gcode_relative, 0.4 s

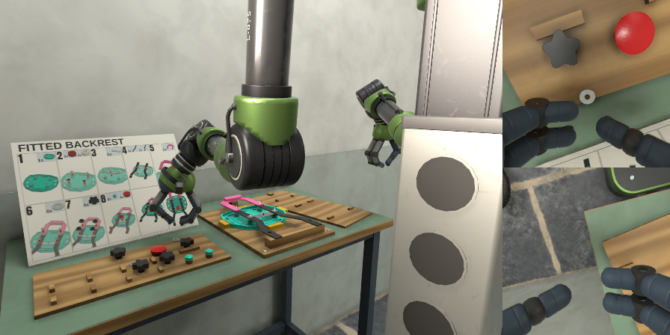R 307 -425 160, 0 0 -100, 15 99 0, 23, tips 0 -20 129, 12 20 131, -12 20 131. L 474 217 52, 2 6 -100, 41 91 6, 14, tips 0 16 129, 12 -15 131, -12 -15 131. Base. Camera -286 511 355, 81 -56 -19, -57 -82 0

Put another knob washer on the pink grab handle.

T1 G91 G1 X0.3 Y0.2 Z0.0 A0.0 B0.0 C0.0 S23.1
T2 G91 G1 X-0.2 Y0.8 Z-7.2 A-0.1 B0.0 C-0.2 S14.4
